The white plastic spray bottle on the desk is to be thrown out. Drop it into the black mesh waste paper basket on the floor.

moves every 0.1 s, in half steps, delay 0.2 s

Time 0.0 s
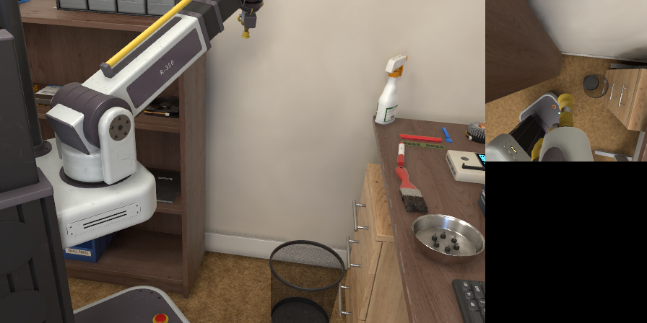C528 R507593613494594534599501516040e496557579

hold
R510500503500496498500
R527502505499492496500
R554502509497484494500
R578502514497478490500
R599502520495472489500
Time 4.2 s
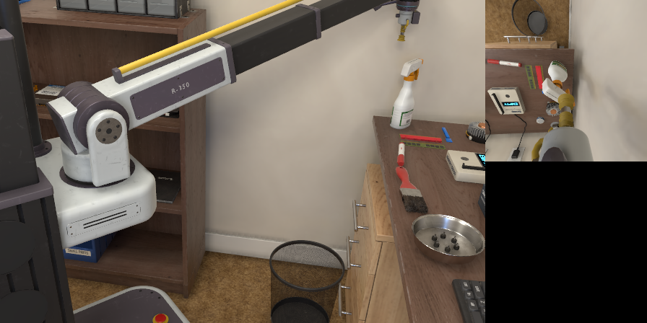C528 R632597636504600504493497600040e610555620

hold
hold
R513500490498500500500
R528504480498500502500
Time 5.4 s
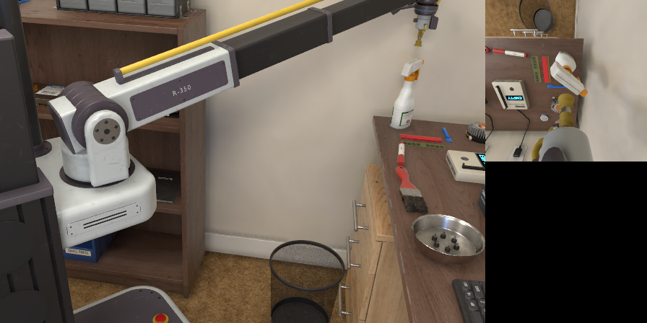C528 R643599628500600500493500600040e622556615

hold
hold
hold
hold
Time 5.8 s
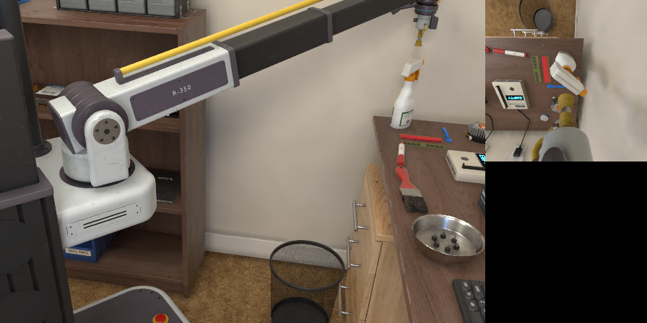C528 R643599628500600500493500600040e622556615

R492514503
R487528506500500500460
R489542507
R497546506
R507544505
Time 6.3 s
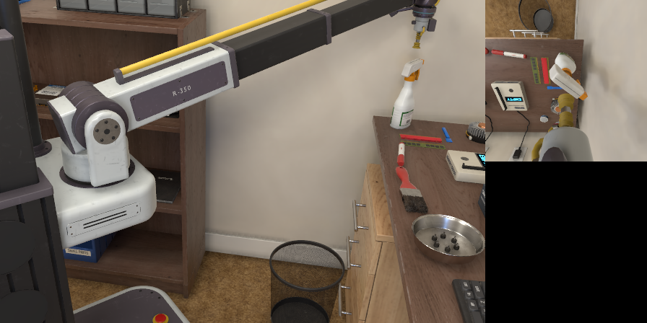C528 R642602629500600500494500600040e621558616

R512536502
R514526498
R510518499
R506510499
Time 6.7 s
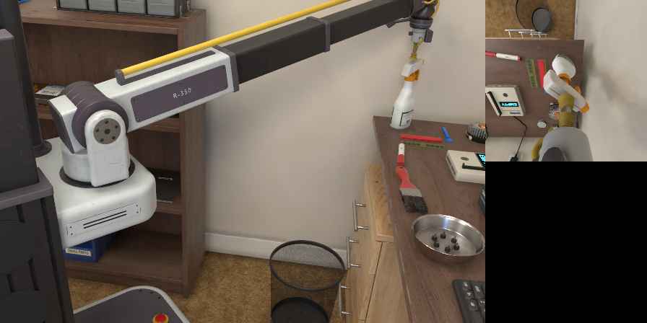C528 R643610630500600500494500600000e622566617

hold
hold
hold
R500492500
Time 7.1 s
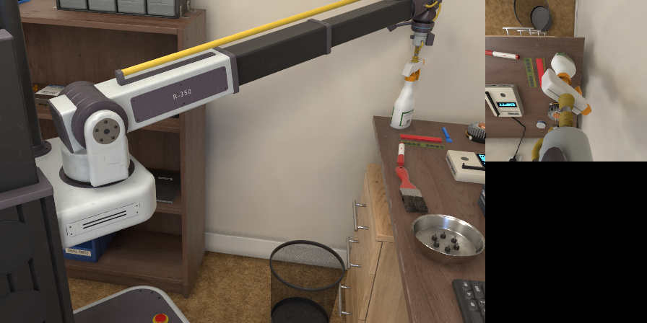C528 R644612630501600500493500600000e623568616

R500478500
R493456495
R482438488
R467442476
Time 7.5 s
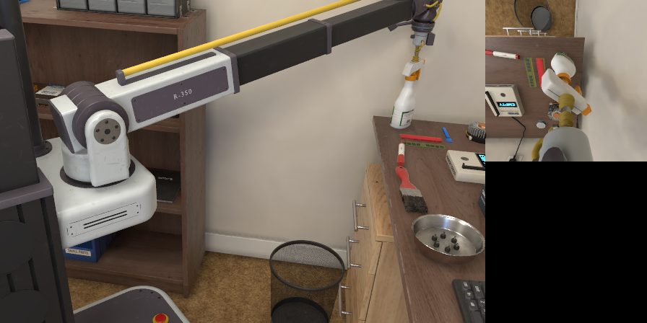C528 R644611630500600500493500600000e623567616

R453458466
R435476452
R420488442
R409496435
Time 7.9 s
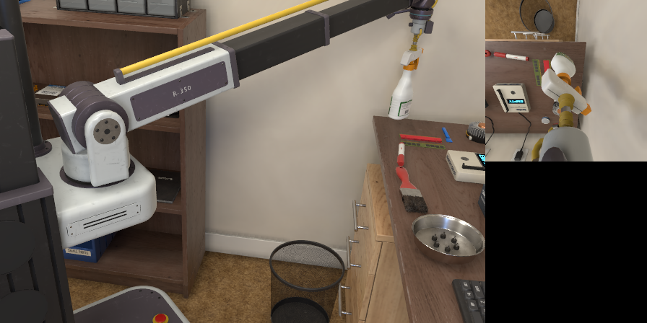C528 R638601625501600500493500600000e617558612

R407498433
R409496433500502502500
R407496431
R409500433
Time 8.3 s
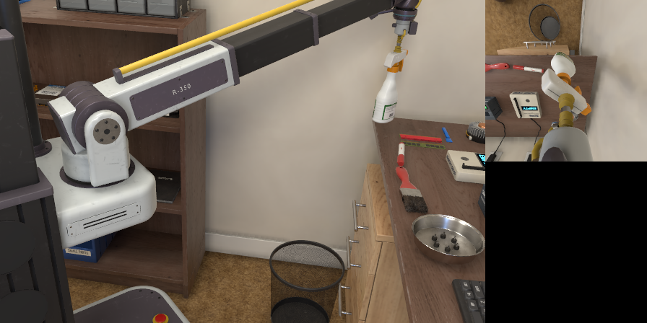C528 R621600613501600500493500600000e600558600

R409506433
R411520435
R413536436
R424556445
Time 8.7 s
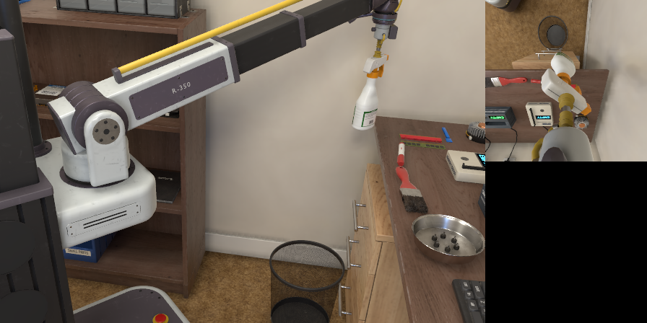C528 R602601599500600500494500600000e581559586

R433572452
R449586464498502500500
R462598473
R475606481
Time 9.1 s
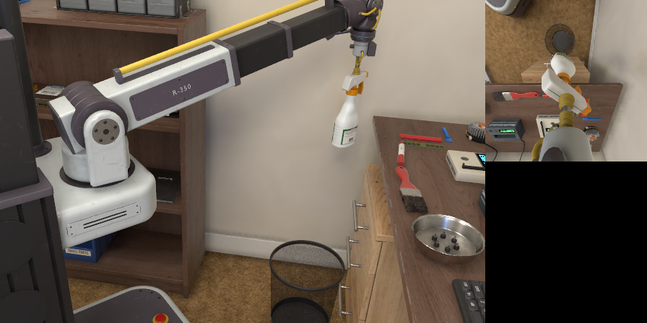C528 R586612588500600500494500600000e565570575

R482608486
R487608490
R487608492
R487608492
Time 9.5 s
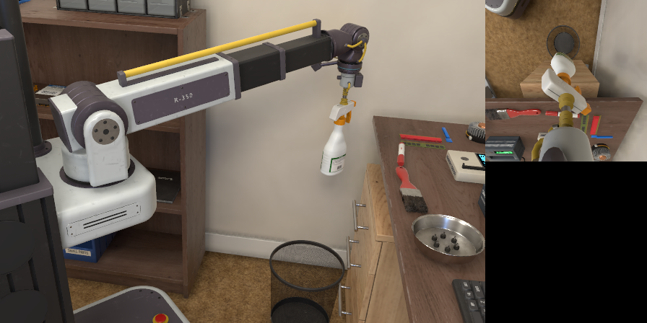C528 R580634583500600500495500600000e558589570

R487606492
R487608490
R487608490500502500500
R487608492
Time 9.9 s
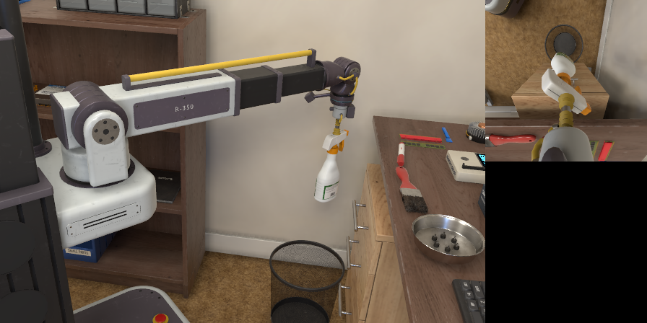C528 R577658581500600500495500600000e556609569

R487608492
R487608490
R487606490
R487602490
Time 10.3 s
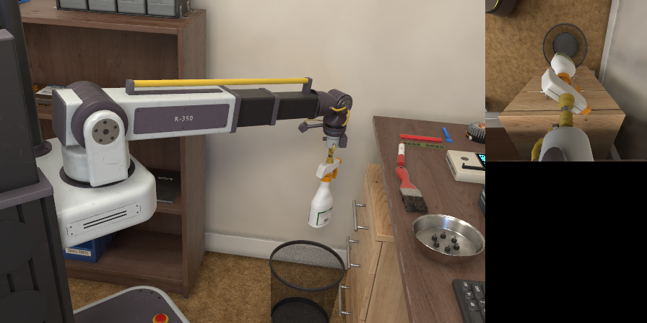C528 R575681580500600500496500600000e553629567

R487592490
R487576490
R489560491
R491544493
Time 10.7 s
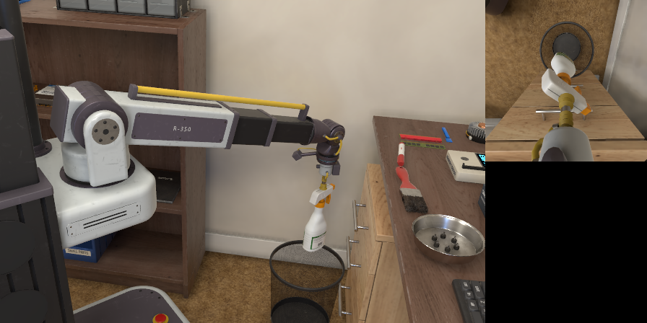C528 R572703577500600500496500600000e551648565

R494528497
R496512499
hold
hold
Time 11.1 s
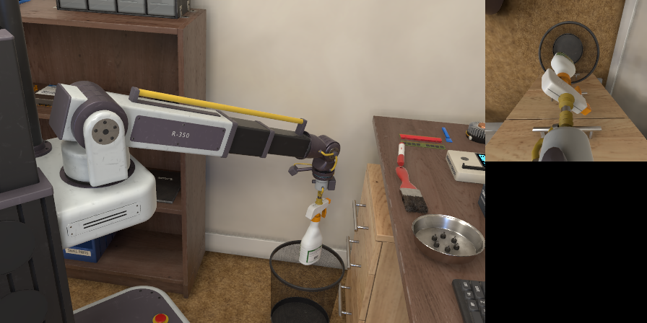C528 R570714576500600500496500600000e549658564

hold
R498508502
R497524506
R496548513
R496566515
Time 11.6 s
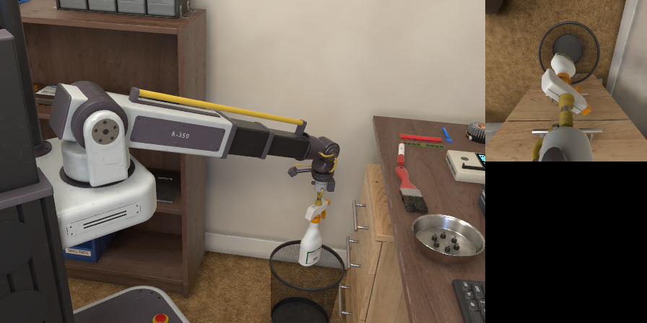C528 R570715576500600500496500600000e549659564

R496584515
R495596511
R497602506
R500604502
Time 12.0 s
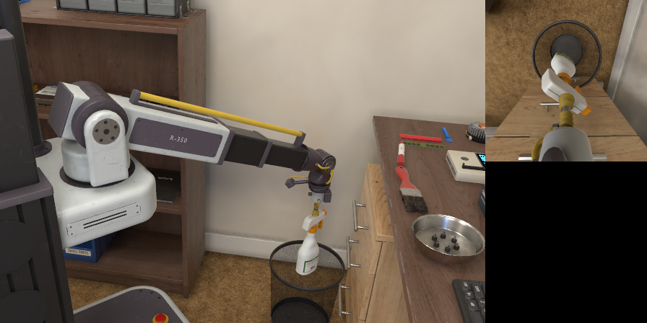C528 R569729579500600500496500600000e549671567

R500602500
R500602500
R500600500
R500594500
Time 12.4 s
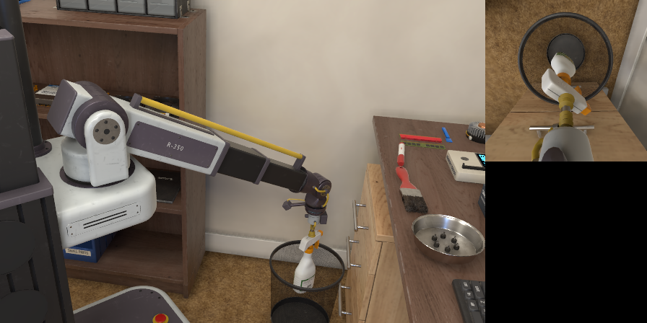C528 R569751580500600500496500600000e550690568

R500578498
R500562498
R500544500
R500528500
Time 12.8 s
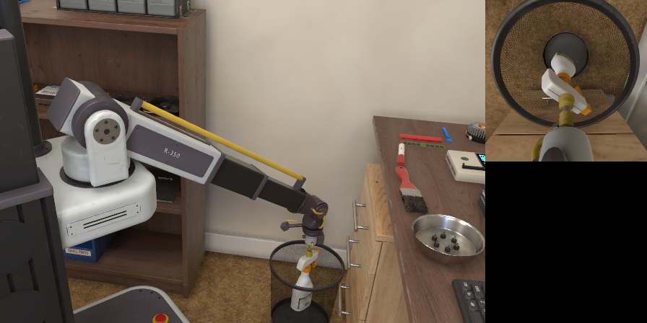C528 R568771580500600500496500600000e551709569

R500512500
hold
hold
hold
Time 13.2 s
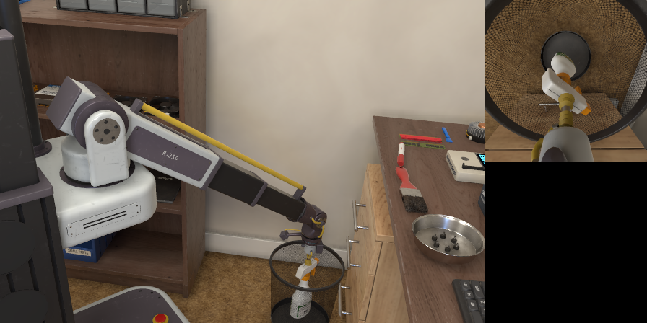C528 R568779580500600500496500600000e551716569

hold
R500498500500502500530
hold
hold
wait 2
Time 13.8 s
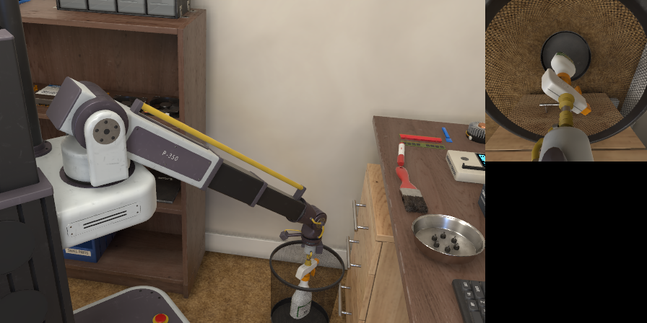C528 R568779580500600500497500600000e551716569

hold
R500498500
R500488500
R500470500
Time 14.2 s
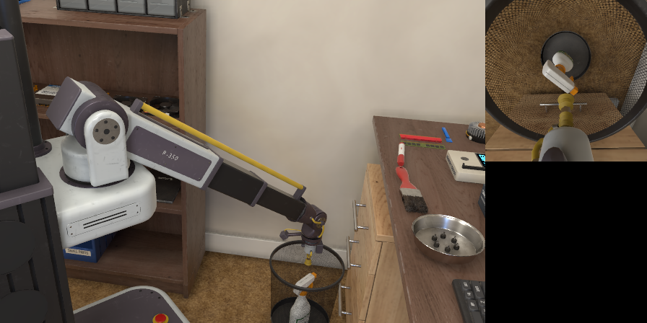C528 R568778580500600500497500600040e551715569

R500446500
R500424500
R500408500
R500406500
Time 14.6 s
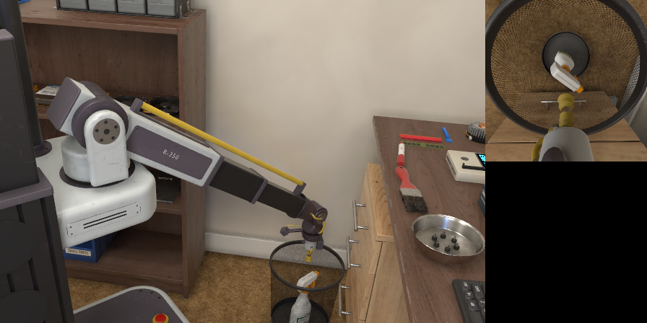C528 R568773580500600500497500600040e551710569

R500406500
R500414500
R500434500
R500458500
